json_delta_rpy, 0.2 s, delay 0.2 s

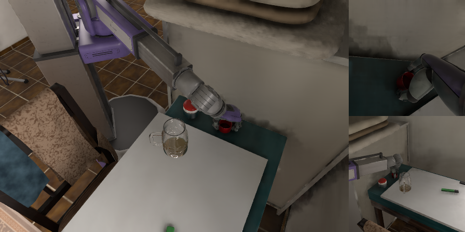R 424 -576 16, 0 0 -100, 100 9 0, 45, tips 14 13 122, 21 71 123, 4 74 124, -13 66 119, -28 68 107. Camera 125 -1037 704, 14 62 -77, 97 -25 -3

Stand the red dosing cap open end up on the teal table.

{"arm": {"grip": 0.68, "thumb": {"thumb_x": 1.0, "thumb_y": 2.3, "thumb_z": 0.2}, "ring": {"ring_x": 0.0, "ring_y": 5.6, "ring_z": -0.7}, "little": {"little_x": 0.7, "little_y": 2.3, "little_z": -0.3}}}
